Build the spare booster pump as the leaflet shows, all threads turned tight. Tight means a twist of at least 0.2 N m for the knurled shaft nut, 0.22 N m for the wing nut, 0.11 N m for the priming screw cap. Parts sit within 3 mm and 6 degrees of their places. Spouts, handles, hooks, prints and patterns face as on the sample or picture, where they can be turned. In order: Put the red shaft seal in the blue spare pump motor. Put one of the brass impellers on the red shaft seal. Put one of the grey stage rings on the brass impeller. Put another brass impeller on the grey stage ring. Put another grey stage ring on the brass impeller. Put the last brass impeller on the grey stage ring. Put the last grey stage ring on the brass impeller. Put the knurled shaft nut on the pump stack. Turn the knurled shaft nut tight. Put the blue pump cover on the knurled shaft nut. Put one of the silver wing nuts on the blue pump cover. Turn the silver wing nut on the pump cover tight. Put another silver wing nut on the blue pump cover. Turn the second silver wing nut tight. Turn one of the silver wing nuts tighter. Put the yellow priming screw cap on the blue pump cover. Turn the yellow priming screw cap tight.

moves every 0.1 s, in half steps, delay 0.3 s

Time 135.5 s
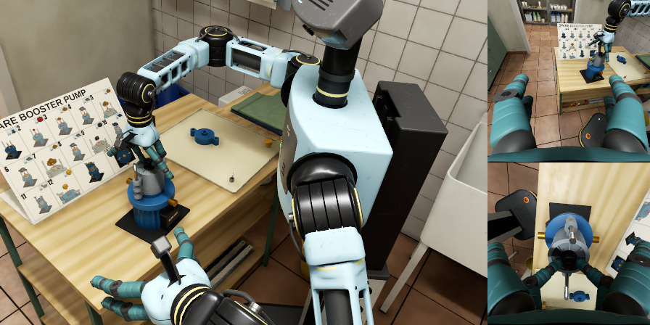C538 R444666454500600500420500560112t518408616i519593615m481518631r481483630e487607517 L471621340444543571576492565112t519566631i519434631m481434631r481566631e551655312

R500500525500642500500
R506500525500642500500e510498514
R510500525500642500500e513494517
R515500522499642502500
R519500519499642502500
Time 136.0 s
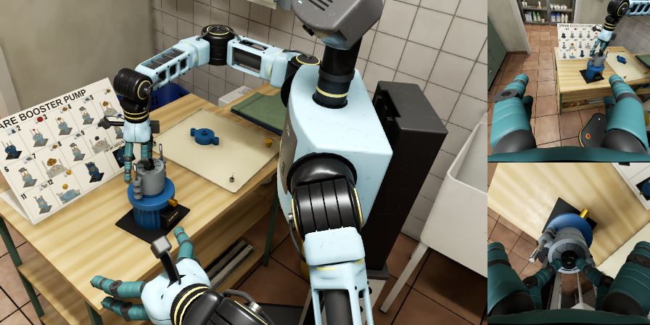C538 R442666459500600500517500599112t518408616i519593615m481518631r481482630e489608520 L471621340444543571576492565112t519566631i519434631m481434631r481566631e551655312

R523500514500644500500
R525500509500644500500
R526500505500642500500
R526500499500642500500e507494509
R524500493498642499500
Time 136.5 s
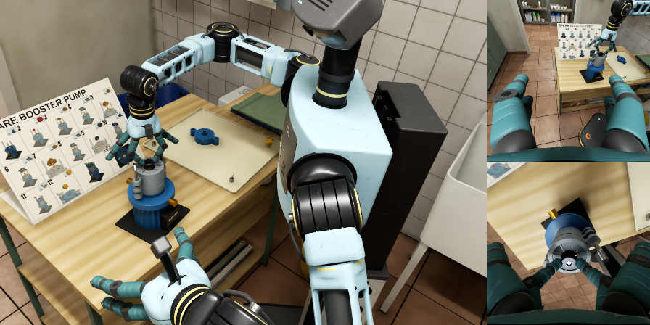C538 R446666463499600500598501519112t518408616i519593615m481518631r481482630e492607524 L471621340444543571576492565112t519566631i519434631m481434631r481566631e551655312

R523500489498642499500
R520500486498642499500
R515500482500644500500
R511498481500644500500e488498485
R507498479498634499500e488496485
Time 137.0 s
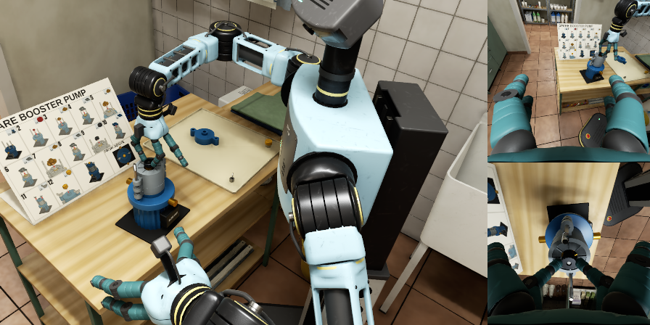C538 R450666461499600500570501429112t518408616i519593615m481518631r481482630e493607525 L471621340444543571576492565112t519566631i519434631m481434631r481566631e551655312

R503500486498594499500e493496491
hold
R503498499
hold
R504498501500500500500
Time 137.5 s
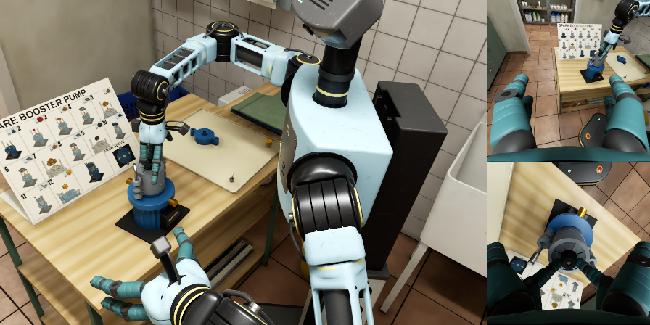C538 R451666457500600500484500401112t518408616i519593615m481518631r481482630e491606522 L471621340444543571576492565112t519566631i519434631m481434631r481566631e551655312

hold
Rm500505500r500495500
Rm500510500r500490500
Rm500509499r500491499
R501500503m500507500r500493500
Rm500501501r500499501
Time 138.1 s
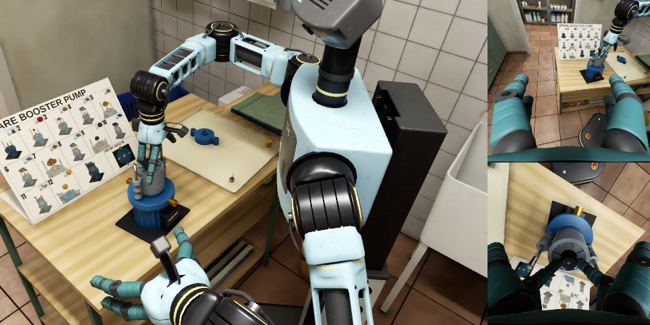C538 R452666457500600500481500402112t518408616i519593615m481521631r481479630e491606522 L471621340444543571576492565112t519566631i519434631m481434631r481566631e551655312

Rm500498501r500502501
Rr500503501
Rm500498500
hold
Rm500499500
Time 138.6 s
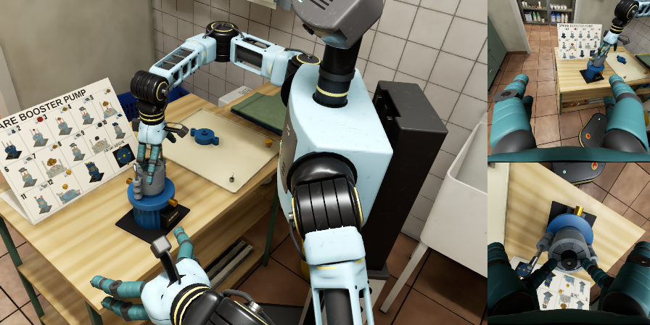C538 R451666457500600500481500402112t518408616i519593615m481525631r481475631e491606522 L471621340444543571576492565112t519566631i519434631m481434631r481566631e551655312

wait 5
R503498503
hold
hold
hold
R501498509500452500500
R500496517500402500500
R496494522500368500500
R494494523500358500500
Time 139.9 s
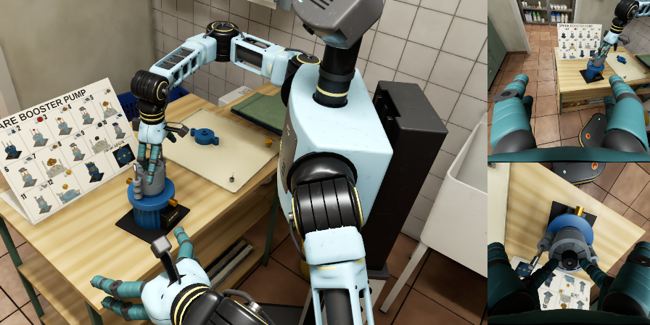C538 R452666457500600500483500402112t518408616i519593615m481524631r481476631e491606523 L471621340444543571576492565112t519566631i519434631m481434631r481566631e551655312

R491494520500356500500
R486494516500356500500e503494503
R483496513502356501500
R480498508502356501500
R480498503502356501500
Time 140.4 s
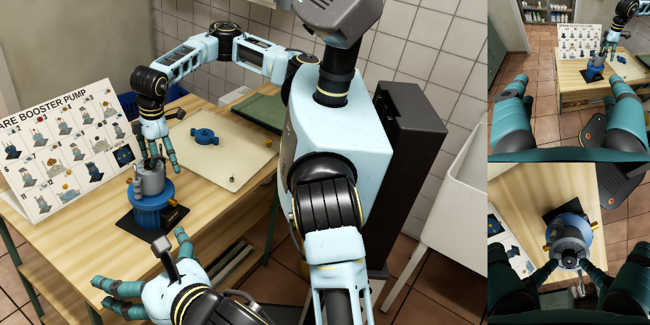C538 R450665461500600500574500432112t518408616i519593615m481524631r481476631e493607525 L471621340444543571576492565112t519566631i519434631m481434631r481566631e551655312

R479498499500356500500
R481498493500356500500
R484500490500356500500
R488500485500358500500e487498483
R490500481500358500500e487498483
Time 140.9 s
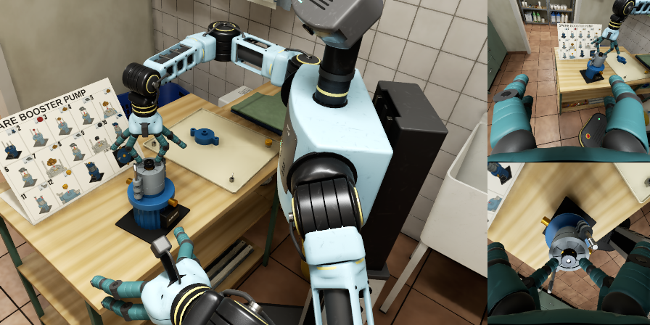C538 R445664462500600500593500536112t518408616i519593615m481524631r481476631e491607523 L471621340444543571576492565112t519566631i519434631m481434631r481566631e551655312

R495498479499356502500e486496480
R499498478499356502500
R505500480500356500500
R509500482500356500500
R515500482500356500500
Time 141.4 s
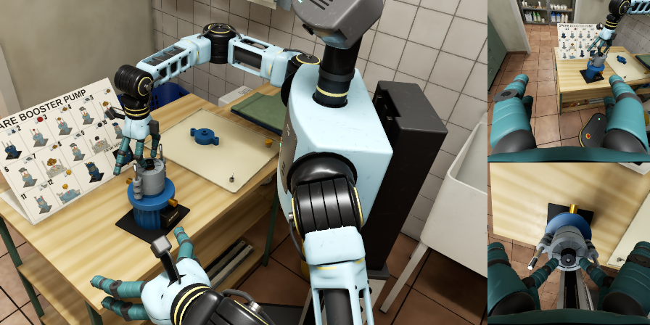C538 R442665458500600501510499600112t518408616i519593615m481524631r481476631e488607519 L471621340444543571576492565112t519566631i519434631m481434631r481566631e551655312

R518500485498356499500
R520500490500358500500
R524502493501358498500
R524504498501356498500e504498506
R525506502501356498500e506498508
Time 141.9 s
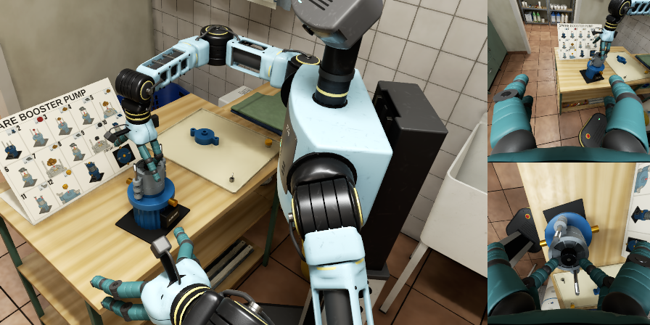C538 R444665454500600500415499553112t518408616i519593615m481524631r481476631e487608518 L471621340444543571576492565112t519566631i519434631m481434631r481566631e551655312

R523506508500356500500e510498514
R521506512500364500500
R515504512501406498500
R508502507501452498500
hold
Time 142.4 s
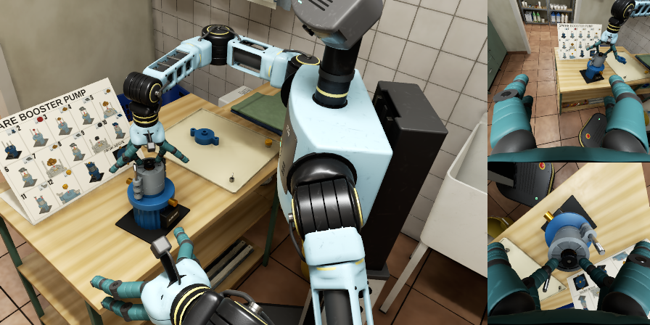C538 R449666454499600500414500448112t518408616i519593615m481524631r481476631e489608520 L471621340444543571576492565112t519566631i519434631m481434631r481566631e551655312

hold
hold
Rm500493500r500508500
Rm500485497r500514497
Rm500484495r500516495
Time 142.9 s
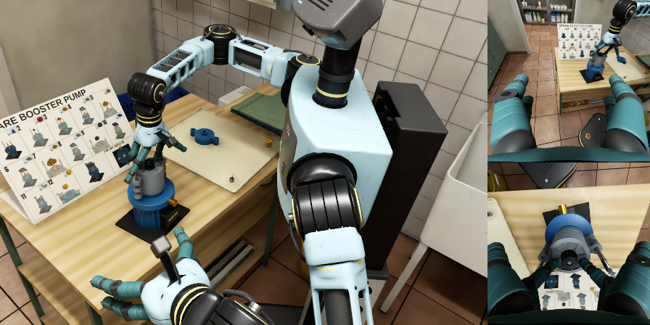C538 R450666455500600501435500424112t518408616i519593615m481524631r481476631e489608521 L471621340444543571576492565112t519566631i519434631m481434631r481566631e551655312

Rm500484494r500516494
hold
hold
Rr500515494
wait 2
R497498497500550500500
R490498492499598502500
R484498492499632502500
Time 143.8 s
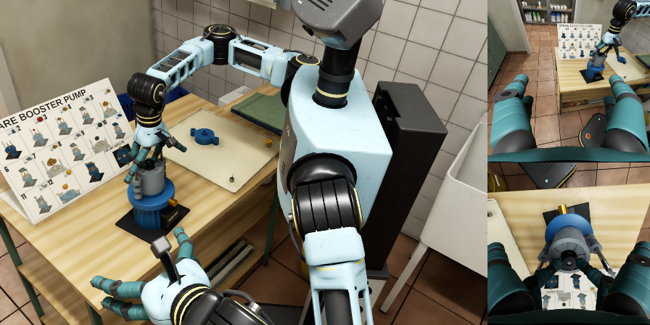C538 R450666455500600501434500425112t518408616i519593615m481518631r481483630e489608520 L471621340444543571576492565112t519566631i519434631m481434631r481566631e551655312

R480498495499642502500
R478498501499644502500e493494489
R479498505499644502500
R481498512499644502500
R484498516499644502500
